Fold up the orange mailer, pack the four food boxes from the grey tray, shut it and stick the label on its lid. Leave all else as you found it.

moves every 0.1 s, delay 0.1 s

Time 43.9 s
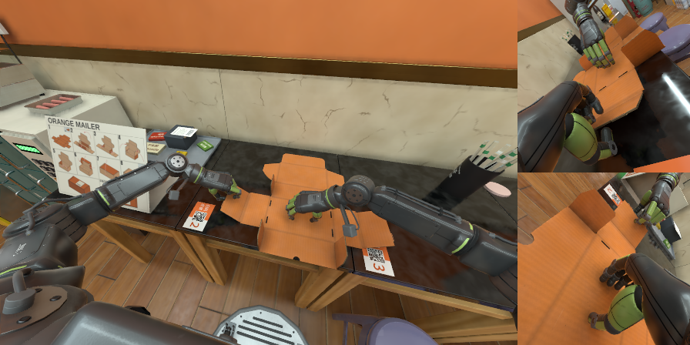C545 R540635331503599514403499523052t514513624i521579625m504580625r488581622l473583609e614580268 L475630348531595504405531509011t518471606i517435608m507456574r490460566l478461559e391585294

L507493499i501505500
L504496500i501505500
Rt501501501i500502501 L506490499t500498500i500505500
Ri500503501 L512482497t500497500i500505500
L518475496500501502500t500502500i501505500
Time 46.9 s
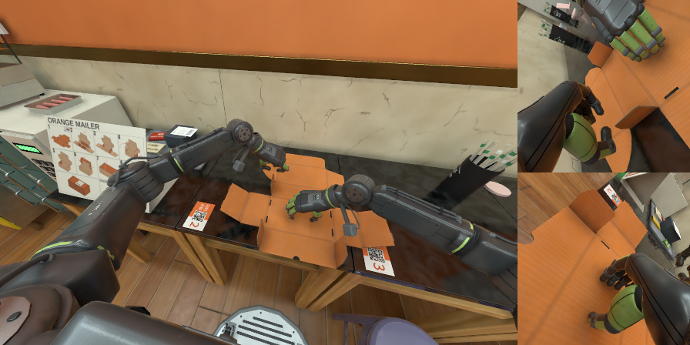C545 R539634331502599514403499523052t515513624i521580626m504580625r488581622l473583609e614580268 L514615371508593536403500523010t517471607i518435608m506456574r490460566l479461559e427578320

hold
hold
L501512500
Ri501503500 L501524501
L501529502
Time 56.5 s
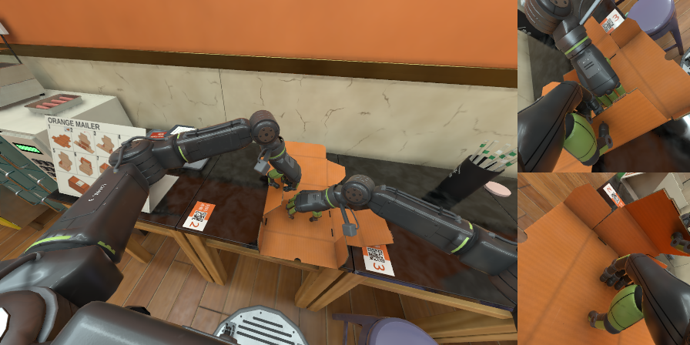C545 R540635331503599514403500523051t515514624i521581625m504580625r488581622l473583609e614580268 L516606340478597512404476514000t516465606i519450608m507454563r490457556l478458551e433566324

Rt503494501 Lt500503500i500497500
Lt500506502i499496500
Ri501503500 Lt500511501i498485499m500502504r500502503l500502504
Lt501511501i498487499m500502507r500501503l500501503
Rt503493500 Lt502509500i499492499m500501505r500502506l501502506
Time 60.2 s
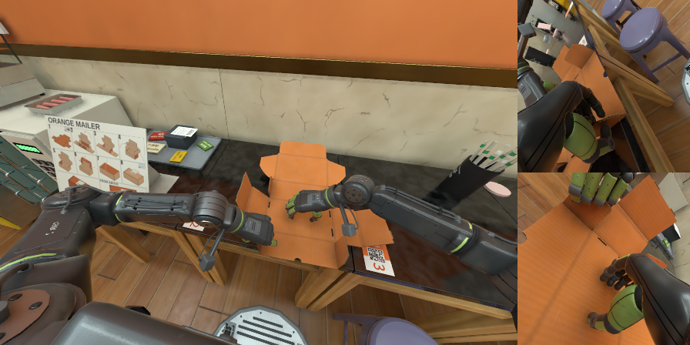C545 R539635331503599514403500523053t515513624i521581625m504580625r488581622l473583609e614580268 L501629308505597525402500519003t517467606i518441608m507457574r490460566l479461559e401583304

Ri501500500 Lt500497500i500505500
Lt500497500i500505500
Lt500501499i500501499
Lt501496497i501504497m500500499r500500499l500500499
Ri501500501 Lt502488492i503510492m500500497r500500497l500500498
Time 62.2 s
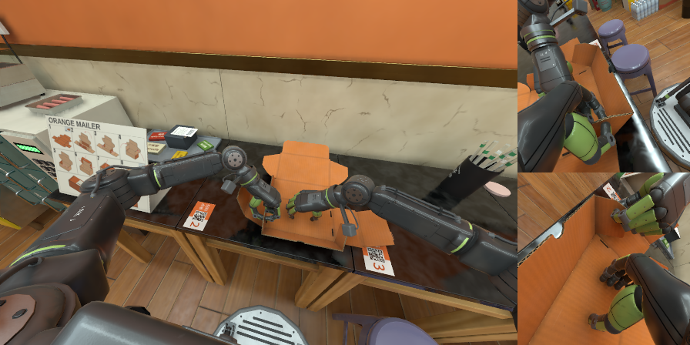C545 R540635332503599515403499524054t513511624i521580625m504580625r488581622l473583609e614580268 L506622323496597477402500519000t520464606i520450607m506453566r490458556l478459551e415579315

L504511520510499498500
Rt503508500 L503511514508500499500
Rt502504500i500497500 L501510508505500499500m500501498
Rt502503500i500498500m500501500 L500507504503500500500
Rt502502500 L499506501
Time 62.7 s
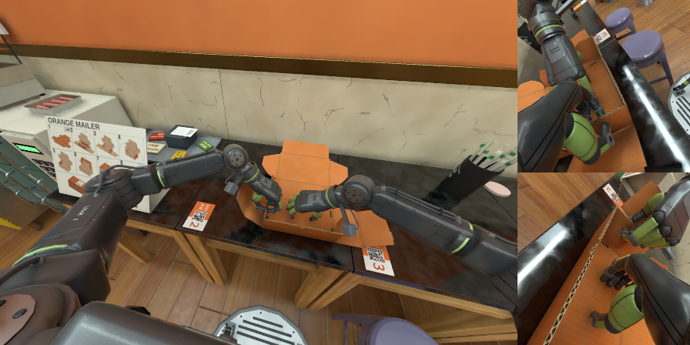C545 R540635331503599515403499523049t513515624i520580625m504578625r488581622l473583609e614580268 L507625331499599490402501519000t518463606i520450607m506454564r490457556l478459551e416580316

Rt502501500i501499500
Rt502500500
hold
L499504499
hold
Rt502500501m500501500
hold
L500504501
L500505503e501498501
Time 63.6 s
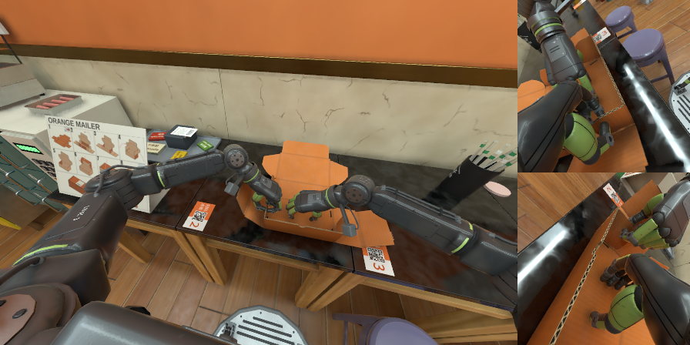C545 R540635331503599514403499523050t513515624i521580625m504580625r488581622l473583609e614580268 L507625332498600490402500519000t518463606i520450607m506455563r490457556l478459551e416580316

Rt502499500 L500505504
L500504503
hold
L500502501
hold
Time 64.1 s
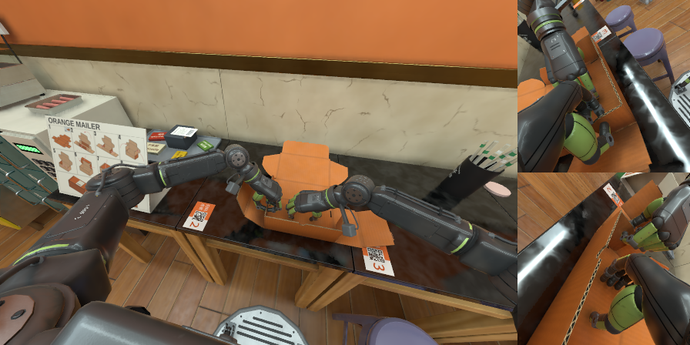C545 R540635331503599515403499523051t513514624i521580625m504580625r488581622l473583609e614580268 L508626333498599490402500519000t518463606i520450607m506455563r490457556l478459551e417579316

hold
R501499497i500500501
R502489498t502505500i500494500m500494500r500494500l500494500
R505475502499500500500t501512500i500488500m500488500r500488500l500488500
R508466506499499500500i500488500m500488500r500488500l500488500
R513465508498499500500t500502500i500499500m500499500r500495500l500495500e503480505
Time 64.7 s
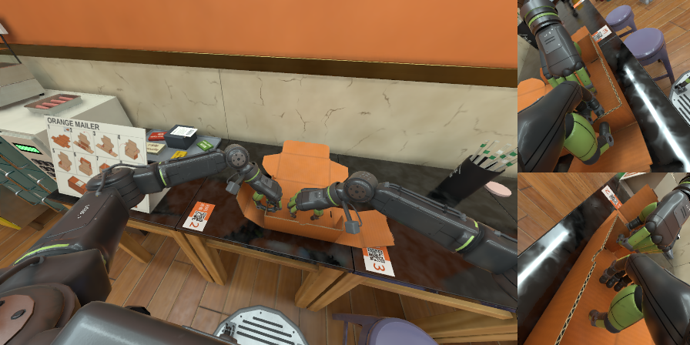C545 R540630331503599513403500523041t515519624i521575625m504575625r488575622l473577609e614578268 L508626333498599490402500519000t518463606i520450607m506455563r490457556l478459551e417579315

R518467510t501509498i500495499m500498499r500496500l500496500
R523472510499500500500t500502500i500497500m500497500
R528477510499500500500
R533484511499500500500i500501500m500500501
R535491511t500509498i500496499m500498499
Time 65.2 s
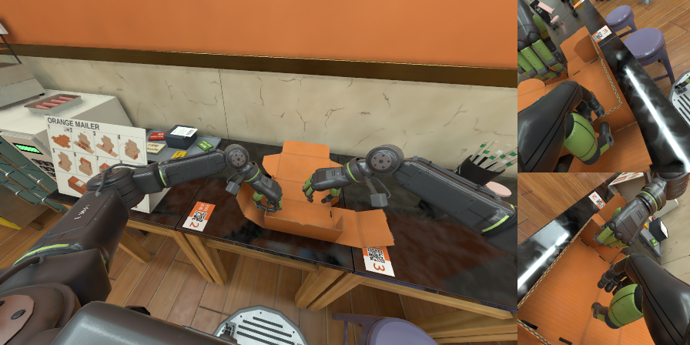C545 R553613337502599511403500522025t515527624i521566625m504567625r488567622l473569609e618569267 L508626333498599490402500519000t518463606i520450607m506455563r490457556l478459551e417579316

R535497511t500502500i500498500m500499500
R534501511t500507498i500495499m500497499
R525507509t500496502i500502501m500500501
R514510507t500496501
R505507503
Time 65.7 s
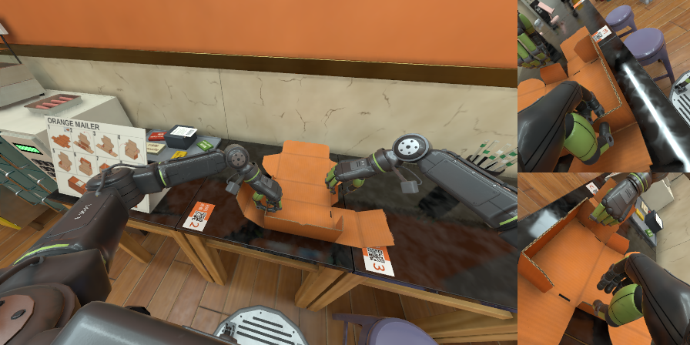C545 R569613342502599510403500522017t515532623i521563625m504565625r488566622l473569609e618570266 L508626333498599490402500519000t518463606i520450607m506455563r490457556l478459551e417579316

hold
hold
hold
R499515499
R499529499t500505500i500494499m500494499r500495500l500495500
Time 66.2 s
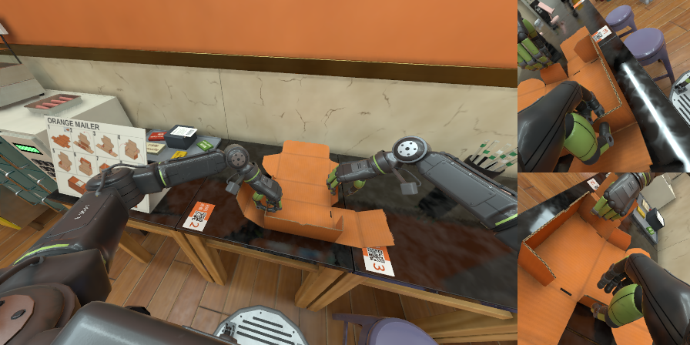C545 R570616343502599510403500522024t515527624i521566626m504566626r488566622l473569609e618571266 L508626333498599490402500519000t518463606i520450607m506455563r490457556l478459551e417579316

R499523499e498507500
Ri500494500m500494500r500495500l500495500
R500499499t500504500i500496500m500495500r500495500l500495500
Rt500504500i500496500m500495500r500495500l500495500
Ri500495500m500495500r500495500l500495500
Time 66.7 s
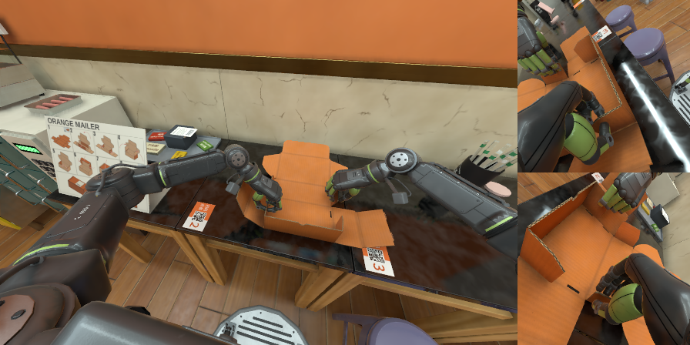C545 R570624343502599510403500522011t515533624i521559625m504558625r488560622l472562609e618573265 L508626333498599490402500519000t518463606i520450607m506455563r490457556l478459551e417579316

Rt500504500i500496500m500495500r500494500l500495500
Rt500504500i500495500m500495500r500495500l500495500
Rt500504500i500495500m500496500r500495500l500495500
Rt500501500i500498500m500499500r500495500l500495500
Rt500508497i500497498m500498498l500496500
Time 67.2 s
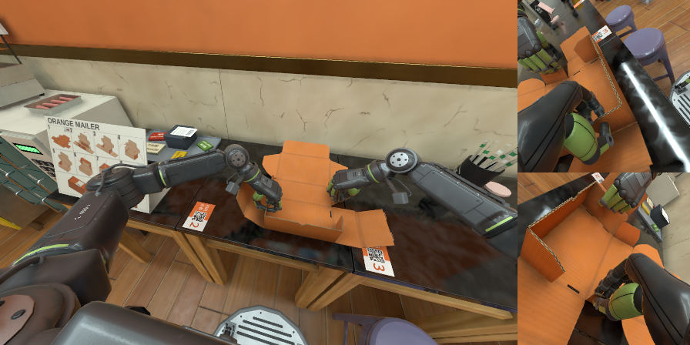C545 R570624343502599510403500522001t515537625i521552626m504553626r488552622l472554609e618573265 L508626333498599490402500519000t518463606i520450607m506455563r490457556l478459551e417579316

Rt501516494i500495497m500497498r500497499
R499499499t502521491i500492496m500496497r500496498
R498500495502500500500t502519492r501495498
R497501490504500499500t502519493m501495498l501498499
R497503485505501500500i499492497r501495498
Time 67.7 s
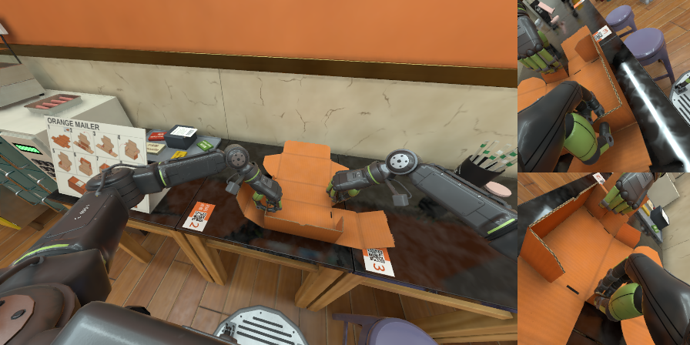C545 R570624342503599512402500522000t515539624i521552624m504552625r487551623l472551610e618574264 L508626333498599490402500519000t518463606i520450607m506455563r490457556l478459551e417579315

R496506483506501500500
R496510482507500501500m500496498
R495514483507500502500
R496518484507501502500
R498520486507501503500
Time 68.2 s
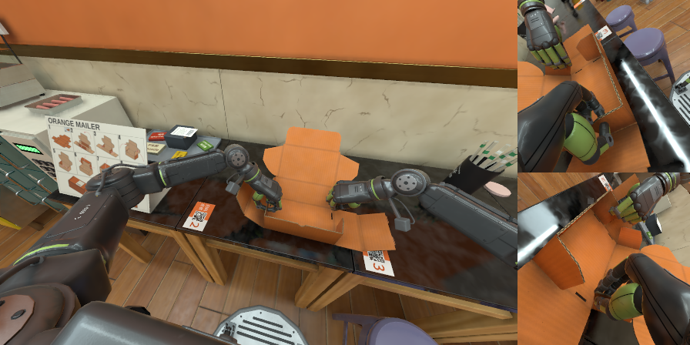C545 R568627335502596526403496522000t514539624i521552625m504551624r487550622l473550609e624576255 L508626333498600490402500519000t518463606i520450607m506455563r490457556l478459551e417579316

R500520490506501504500
R501520493505501503500t504518493i499491496r501496498l499499500
R502520496502501502500
R502520498501501501500
R502516499506502501500
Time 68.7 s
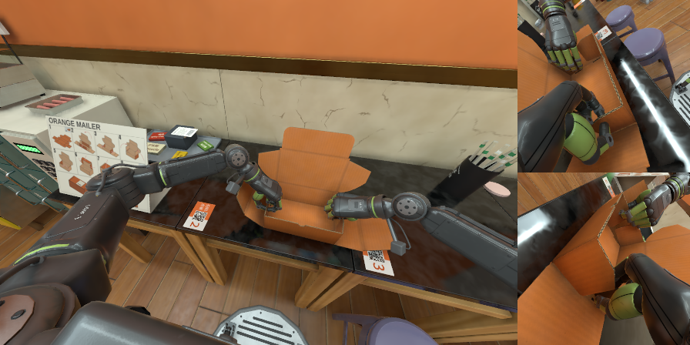C545 R566634331498593536403489521000t515540623i521553625m504552625r488551622l472551609e626579247 L508626333498600490402500519000t518463606i520449607m506455563r490457556l478459551e417579316

R501511497512503501500
R501512495516503501500t502518493m500495498r500497498l502498499
R501512495515503501500
R501512497509502500500
hold
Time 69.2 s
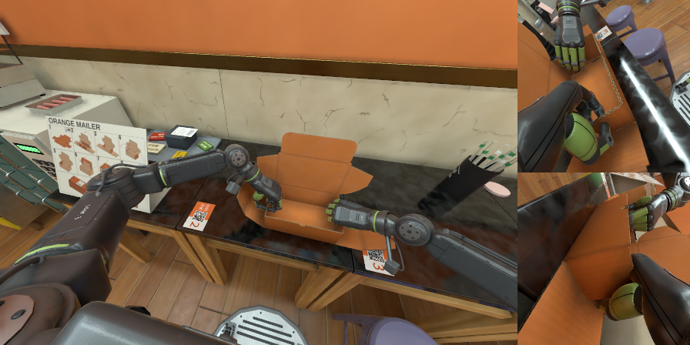C545 R566635331498582558404482522000t515539624i521552624m504552625r487552622l470554610e628581238 L508626333498600490402500519000t518463606i520449607m506455563r490457556l478459551e417579316

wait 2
R501511498 Lt502484490i503513491
Lt501494497i501505497
Lt500501500i500499500
Lt500503500i500497500
L499503499500500500500t500506500i499495500
Lt500510499i498485500m500501505r500502504l500501502
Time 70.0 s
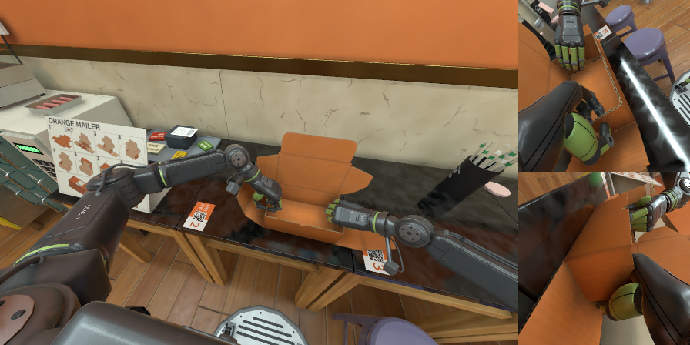C545 R566635331498582558404482522000t515539624i521552624m504552625r487552622l470554610e628582237 L508626333498600490402500519000t518464606i520448607m506455563r490457556l478459551e417579316

L500499500t500507502i498488501m500503505r500501503l500502505
Lt500502501i499492501m500502510r500502507l500501504
L500497500r500500504
L497479501501500500500m500500508r500500504l501500502
L493458503503501498500m500499507r500500502
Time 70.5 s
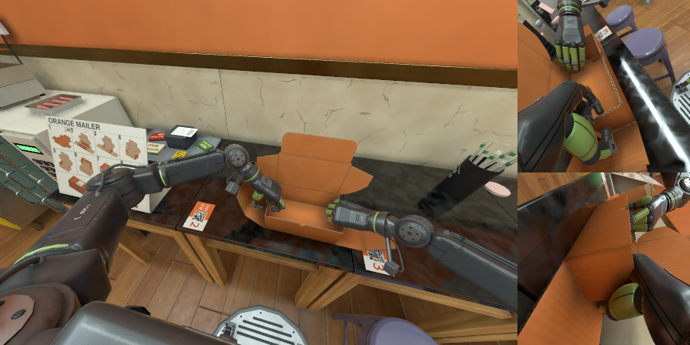C545 R566635331498582558404482522000t515539624i521552624m504552625r487552622l470554610e628582237 L508625333498600491402500519010t518472607i518435608m507457569r490459562l478460556e417579316

L486443508508502495500r500500502l500500502
L479442511512504493500m500499501r500500502l500500502
L479452510513504493500m500500499r500500502
L484466508510503495500r500501501e481485492
L492482505505502497500r500501501
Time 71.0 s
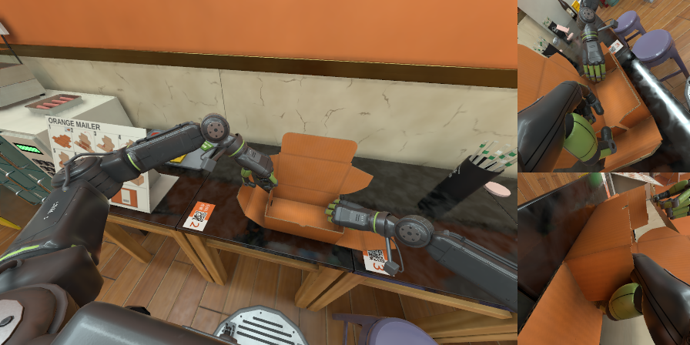C545 R566635331498582558404483522000t515539624i521552624m504552625r487552622l470554610e628581237 L500600338508599507403506524010t518471606i518435608m507456575r490459565l478460558e408569314

Ll501501501
L500500501500500500500
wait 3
Lt500500501i499499502
Lt500506509i499491511m499499511r500501505l500500501
Lt500521517i500476517m498488532r499499525l501502514
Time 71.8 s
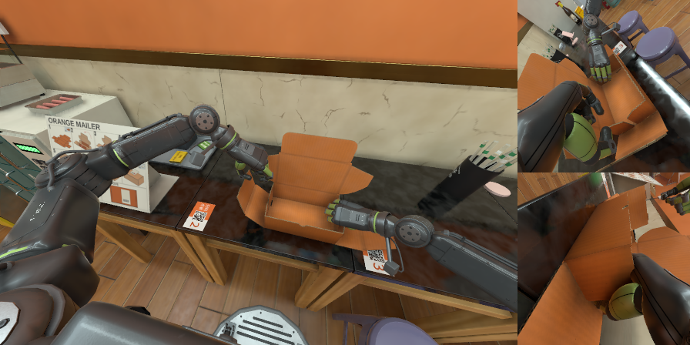C545 R566635330498582558404483522000t515539624i521552624m504552625r487552622l470554610e628581237 L498595339510599512404507526010t518471607i518435608m507457575r490460566l479461560e405567313

Lt499533516i502467514m497458547r496473550l499491538
Lt499530509i504473506m498445539r497443549l493459547
Lt498522500m500455518r498441530l492435528
Lt498511498i502493498m500476502r500457506l492445506
Lm500487499r501484498l498471493
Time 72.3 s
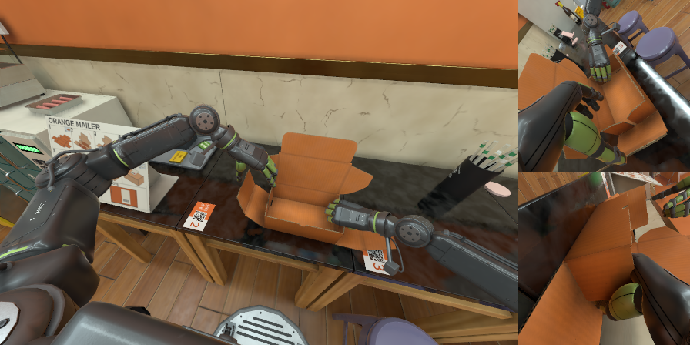C545 R566635330498582558404483522000t515539624i521552624m504552625r487552622l470554610e628581237 L498595339510599511404507526090t517507625i520398625m504406626r487413623l473426610e405567313

Lr500492498l500491495
Lr500496499
L499499500t500488501i500516501m500512500r500511500l501510505
L495499502500500498500t500483502m500512500r500512500l501511505
L491499504500500497500t500485501i501514501m500511500r500512500l500512504
